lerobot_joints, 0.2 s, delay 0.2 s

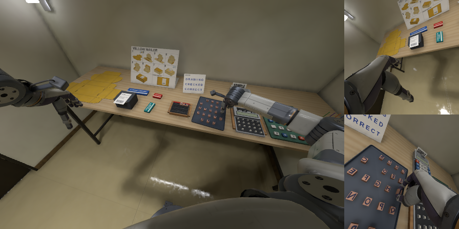R joints 49 69 -60 96 -140 70 -106, 565 -486 41, 0 0 -100, 75 -66 0, 5, tips 15 31 124, 16 58 125, 7 44 71, -10 40 63, -21 39 57. L joints 65 57 -42 121 61 -97 49, 518 260 257, 0 0 -100, -100 0 0, 96, tips 15 12 123, 21 -106 124, 4 -106 125, -13 -107 122, -28 -104 102. Torso joints 642. Base. Camera 127 -21 574, 66 -18 -73, -26 -96 0
{"right_j1.pos": 49.1, "right_j2.pos": 69.5, "right_j3.pos": -59.9, "right_j4.pos": 96.1, "right_j5.pos": -140.3, "right_j6.pos": 69.6, "right_j7.pos": -105.6, "right_grip.pos": 5, "right_thumb_x.pos": 15.1, "right_thumb_y.pos": 30.9, "right_thumb_z.pos": 124.2, "right_index_x.pos": 15.9, "right_index_y.pos": 57.9, "right_index_z.pos": 125.3, "right_middle_x.pos": 6.6, "right_middle_y.pos": 43.9, "right_middle_z.pos": 70.7, "right_ring_x.pos": -9.9, "right_ring_y.pos": 40.3, "right_ring_z.pos": 62.7, "right_little_x.pos": -20.7, "right_little_y.pos": 38.9, "right_little_z.pos": 56.7, "left_j1.pos": 65.0, "left_j2.pos": 57.1, "left_j3.pos": -41.8, "left_j4.pos": 121.4, "left_j5.pos": 60.8, "left_j6.pos": -97.3, "left_j7.pos": 48.8, "left_grip.pos": 100, "left_thumb_x.pos": 15.0, "left_thumb_y.pos": 12.0, "left_thumb_z.pos": 123.1, "left_index_x.pos": 21.1, "left_index_y.pos": -105.6, "left_index_z.pos": 124.2, "left_middle_x.pos": 4.0, "left_middle_y.pos": -106.2, "left_middle_z.pos": 125.3, "left_ring_x.pos": -12.6, "left_ring_y.pos": -106.9, "left_ring_z.pos": 121.5, "left_little_x.pos": -28.2, "left_little_y.pos": -104.4, "left_little_z.pos": 102.2, "t1.pos": 641.8, "forward.pos": 0.0, "left.pos": 0.0, "turn_left.pos": 0.0}

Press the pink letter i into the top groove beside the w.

{"right_j1.pos": 55.5, "right_j2.pos": 60.1, "right_j3.pos": -59.7, "right_j4.pos": 95.4, "right_j5.pos": -141.4, "right_j6.pos": 78.7, "right_j7.pos": -107.6, "right_grip.pos": 0, "right_thumb_x.pos": 17.0, "right_thumb_y.pos": 49.2, "right_thumb_z.pos": 118.5, "right_index_x.pos": 18.8, "right_index_y.pos": 40.1, "right_index_z.pos": 118.5, "right_middle_x.pos": 6.6, "right_middle_y.pos": 44.0, "right_middle_z.pos": 66.7, "right_ring_x.pos": -9.8, "right_ring_y.pos": 40.3, "right_ring_z.pos": 58.2, "right_little_x.pos": -20.7, "right_little_y.pos": 39.7, "right_little_z.pos": 53.2, "left_j1.pos": 65.0, "left_j2.pos": 57.1, "left_j3.pos": -41.8, "left_j4.pos": 121.4, "left_j5.pos": 60.8, "left_j6.pos": -97.3, "left_j7.pos": 48.8, "left_grip.pos": 100, "left_thumb_x.pos": 15.0, "left_thumb_y.pos": 12.0, "left_thumb_z.pos": 123.1, "left_index_x.pos": 21.1, "left_index_y.pos": -105.6, "left_index_z.pos": 124.2, "left_middle_x.pos": 4.0, "left_middle_y.pos": -106.2, "left_middle_z.pos": 125.3, "left_ring_x.pos": -12.6, "left_ring_y.pos": -106.9, "left_ring_z.pos": 121.5, "left_little_x.pos": -28.2, "left_little_y.pos": -104.3, "left_little_z.pos": 102.2, "t1.pos": 641.7, "forward.pos": -0.1, "left.pos": 0.0, "turn_left.pos": 0.0}
